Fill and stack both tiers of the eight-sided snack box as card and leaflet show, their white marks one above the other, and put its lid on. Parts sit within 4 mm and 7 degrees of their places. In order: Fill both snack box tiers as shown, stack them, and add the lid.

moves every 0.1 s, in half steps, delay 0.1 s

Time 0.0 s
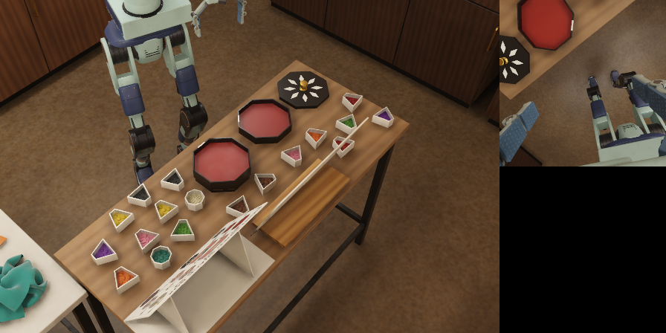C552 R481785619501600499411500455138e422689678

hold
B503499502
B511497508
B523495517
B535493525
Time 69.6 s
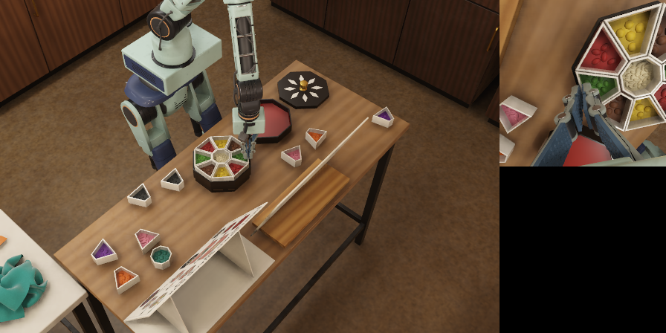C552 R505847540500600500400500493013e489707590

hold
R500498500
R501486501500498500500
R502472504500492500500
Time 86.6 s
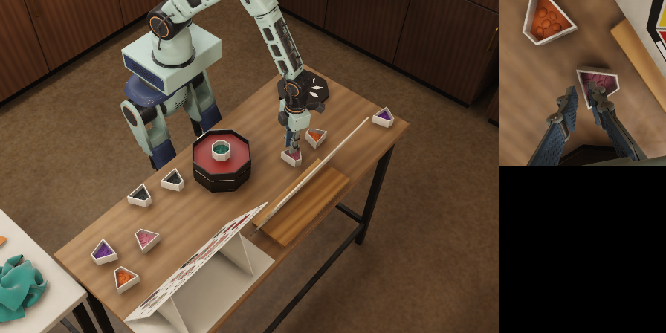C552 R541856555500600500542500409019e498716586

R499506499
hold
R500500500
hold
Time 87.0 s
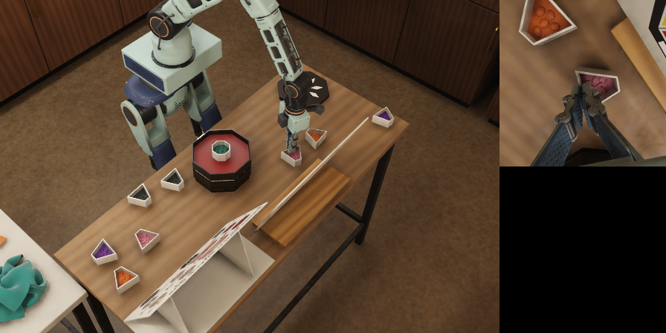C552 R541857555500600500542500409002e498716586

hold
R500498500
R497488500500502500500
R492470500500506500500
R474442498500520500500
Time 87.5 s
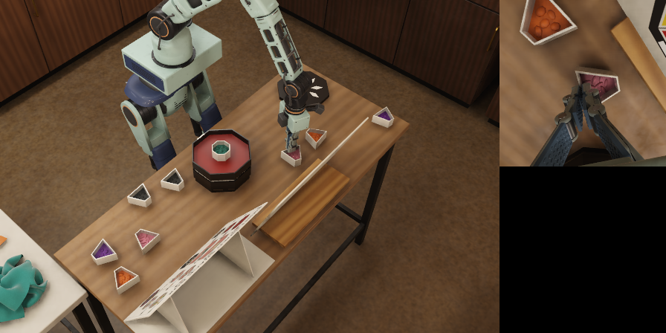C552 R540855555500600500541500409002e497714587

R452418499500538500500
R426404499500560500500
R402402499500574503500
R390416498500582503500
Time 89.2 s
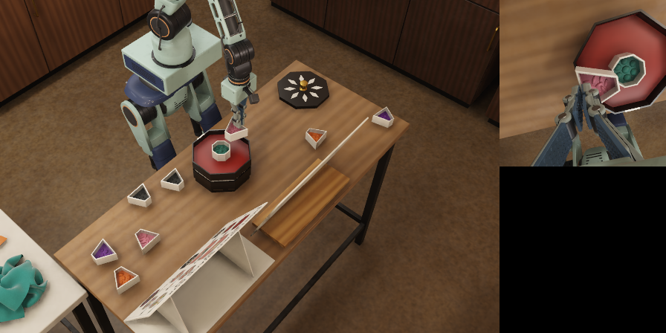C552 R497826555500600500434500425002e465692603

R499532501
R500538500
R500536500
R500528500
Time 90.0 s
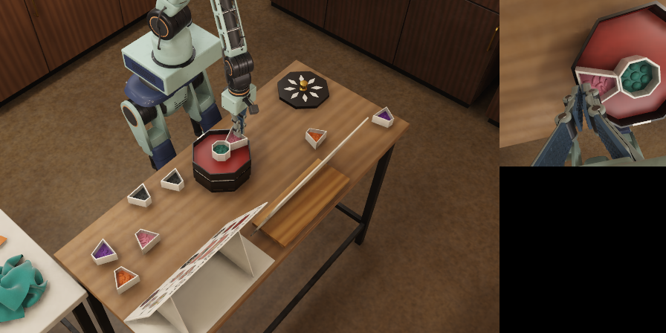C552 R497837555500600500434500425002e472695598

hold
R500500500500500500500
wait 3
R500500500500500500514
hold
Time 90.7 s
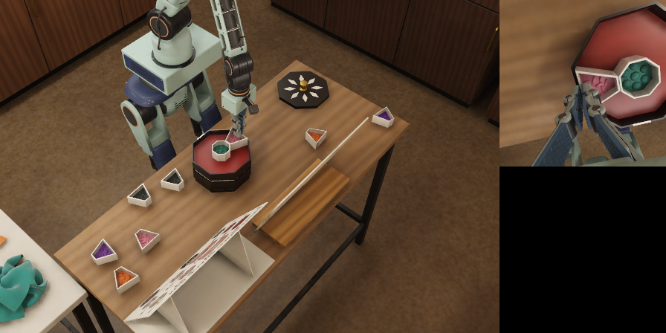C552 R497837555500600500434500425002e472695598

hold
hold
R500496500
R500484500
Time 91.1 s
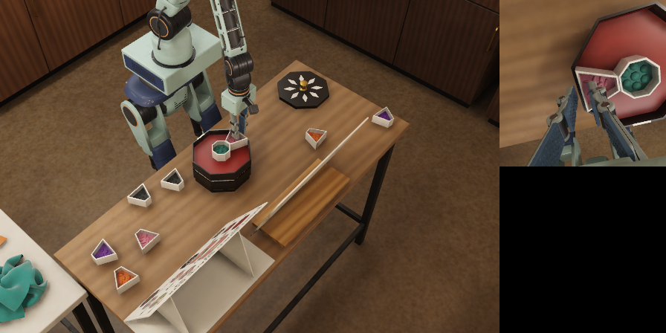C552 R497836555500600500434500425020e471695599

R506470500501496501500
R516460504501488501500
R536464506500474500500
R564480514500454500500
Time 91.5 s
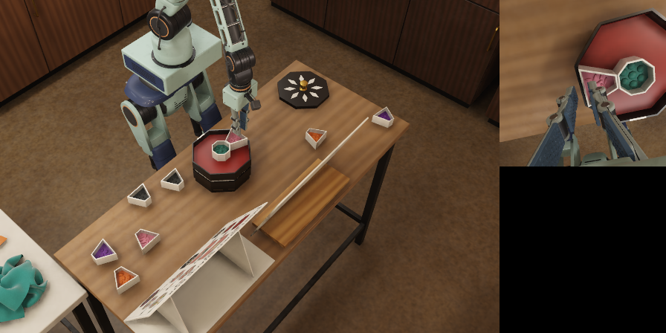C552 R500830555500600500439500421020e468693602

R591494520500436500500
R613502523500422500500
R624502526501416499500
R627504526501416499500
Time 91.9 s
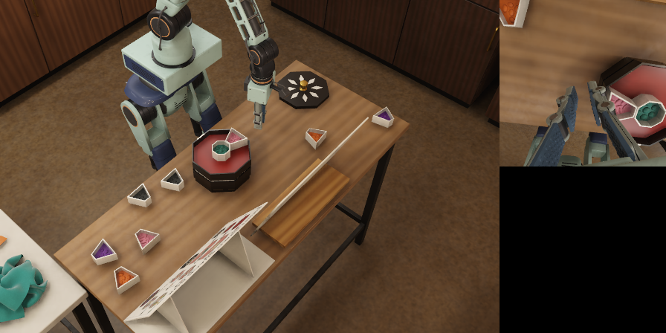C552 R521828559500600500485500401020e477697600

R627514526501416499500
R628536527501414499500
R624560526500416497500
R617582525500420497500
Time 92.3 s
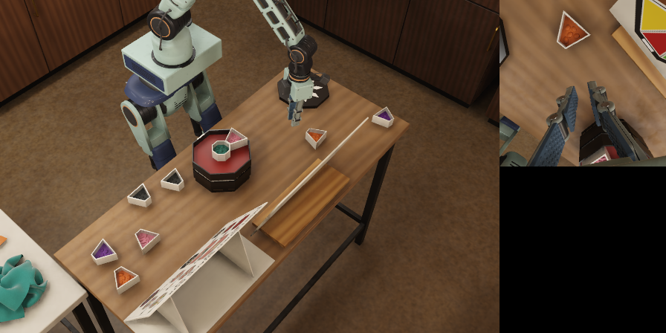C552 R549833565499600500548501412020e493708595

R594582520500434497500
R558560511501456496500
R528532505501478496500
R508512500500492497500
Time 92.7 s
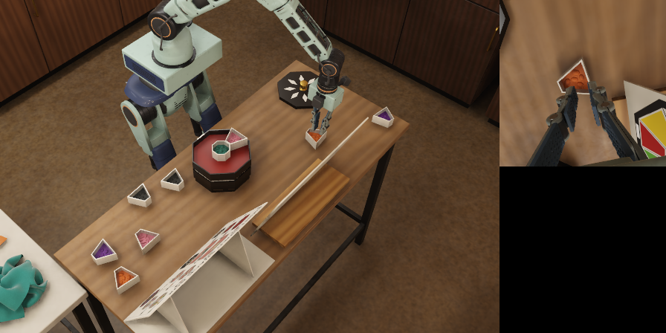C552 R566848568499600500580501440020e505721590

R503504500
hold
hold
R501510499
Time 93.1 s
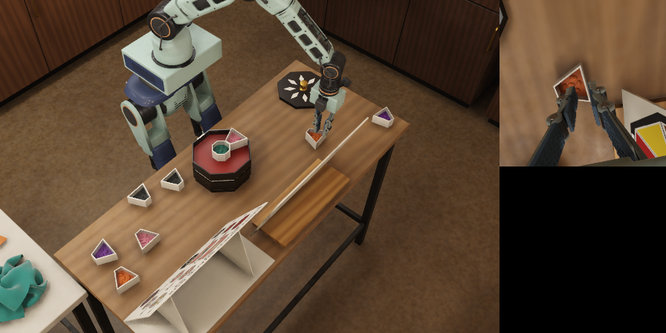C552 R567849568500600500581500441020e505721590

R504522498
R504532498e517518502
R504534498
R503526500
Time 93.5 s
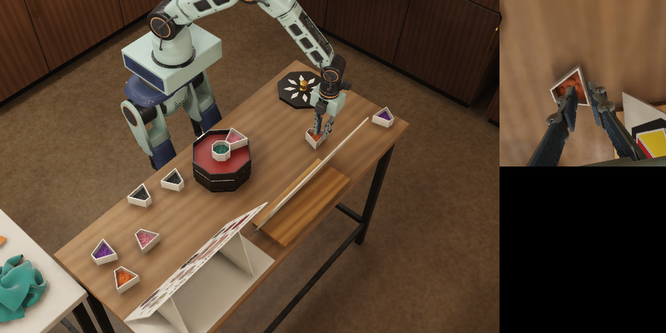C552 R567854568500600500581501441020e508725589

R500514500499500499480
R499506501
hold
hold
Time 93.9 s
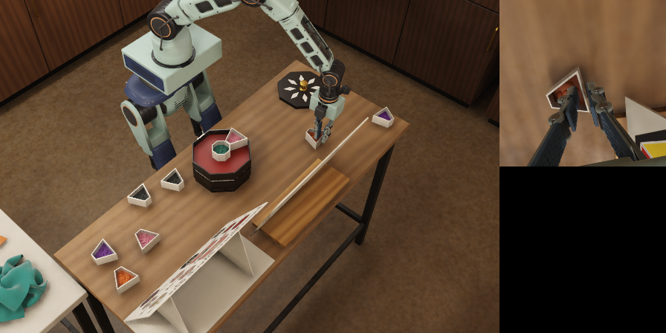C552 R568857568500600500581500441005e509726590

R500498500
R497486497
R493468493
R474436481
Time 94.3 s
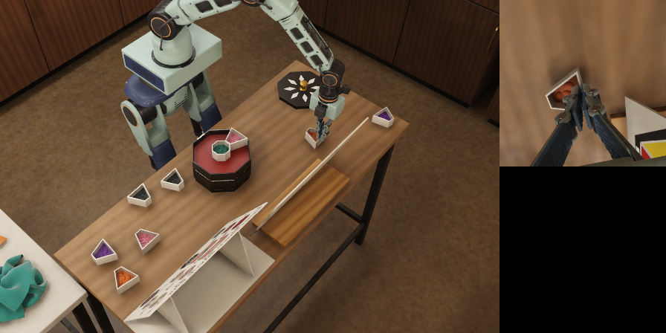C552 R567855568500600500581500441002e507724590

R449410466
R421398450501502501500
R403400436501504501500
R392420428501506501500
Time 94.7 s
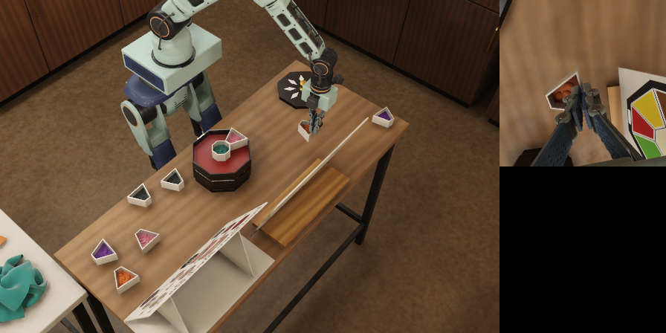C552 R554836559501600499580499440002e490708589

R389446428503506503500
R387474427500506503500
R387492427500506503500
R387500427501506501500
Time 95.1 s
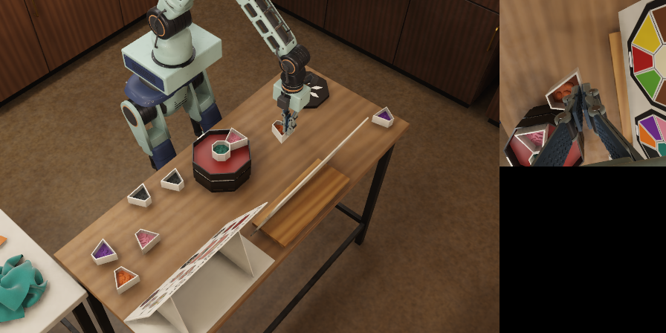C552 R530826544500600500578500437002e475701586

R389498426500506500500
R396498432499504501500
R408500443e473498488
R439500459499502501500
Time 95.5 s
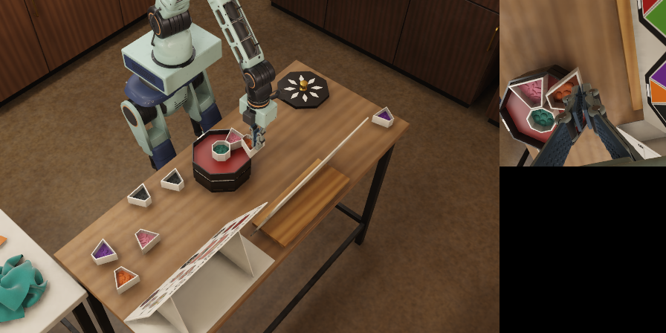C552 R506826529500600500575500434002e466699582

R467500477
R487500490
hold
hold
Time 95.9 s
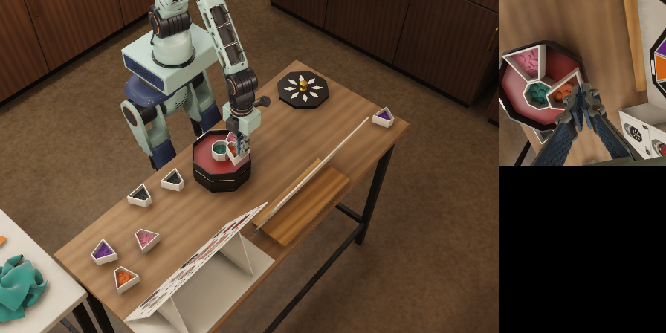C552 R499826525500600500575500434002e465699582

hold
hold
R499504499
R499512499
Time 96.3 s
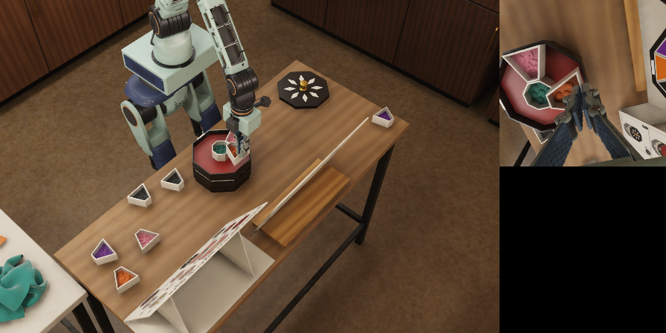C552 R499826525500600500575500434002e465699581

R499524499
R500534500
R499538501
R499536501
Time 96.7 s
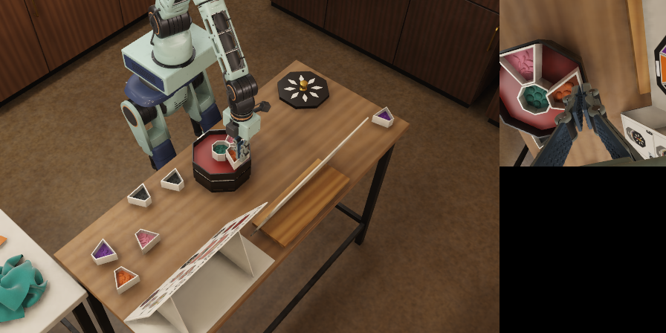C552 R499833524500600500575500434002e467702578

R499526501
R500516500
hold
R500502500
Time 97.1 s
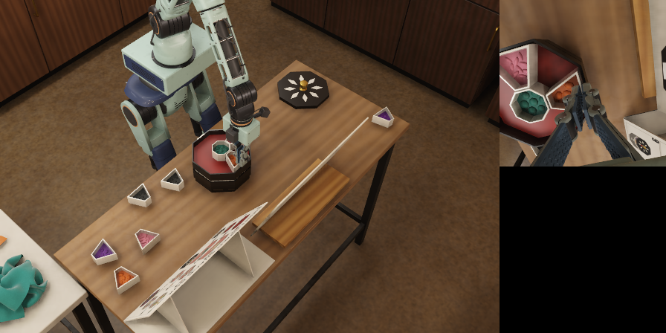C552 R499837525500600500575500434002e468703576

hold
hold
R500502500500500500514
hold
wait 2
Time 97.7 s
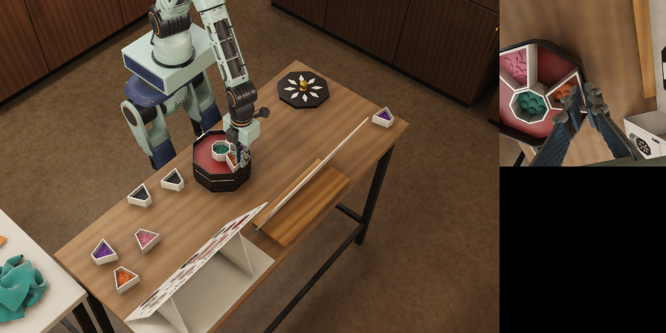C552 R499837525500600500575500434019e468703576

hold
hold
R500492500
R500478500
R497466494
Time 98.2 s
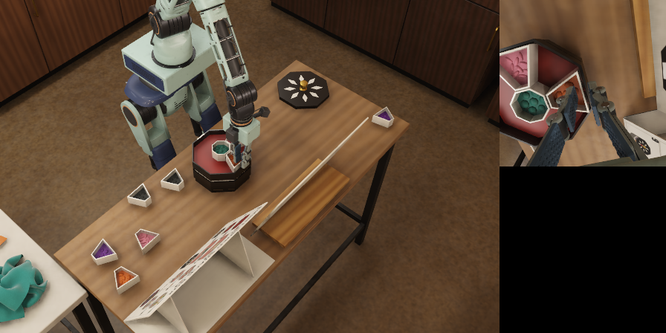C552 R499835525500600500575500434020e467703577

R487458485
R468466467
R447484445
R430498426501498499500
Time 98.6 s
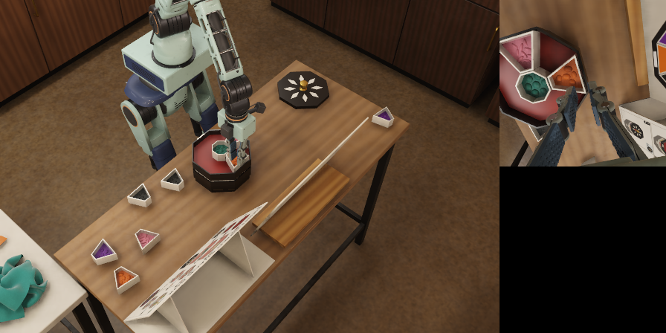C552 R492828518500600499575500434020e463701577

R417504413
R408518405
R408540405
R412564409500498500500
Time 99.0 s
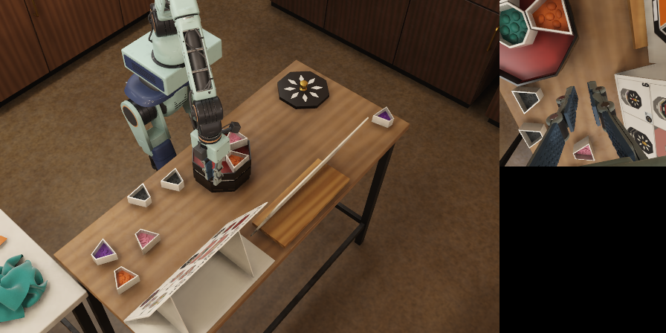C552 R473832498500600501575500434020e455708564

R418584415e478572421
R434580433
R461558460
R482530481
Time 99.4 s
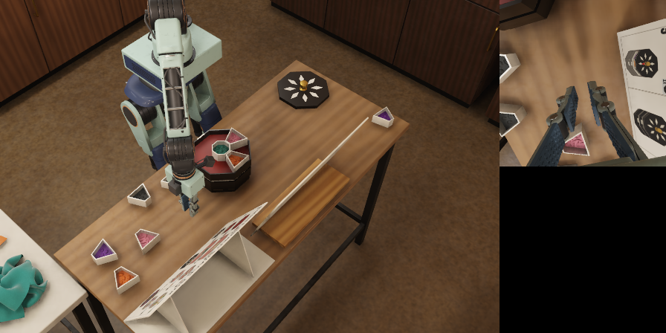C552 R459847484501600502576501435020e451722550

hold
hold
hold
hold
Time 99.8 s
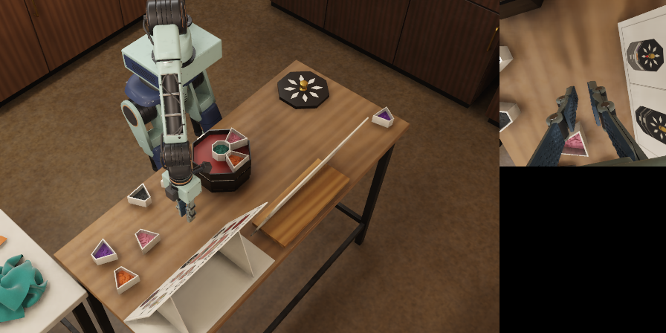C552 R458849483500600500576500435020e451723549

B499498500
B498493500
B496486500
B494479500
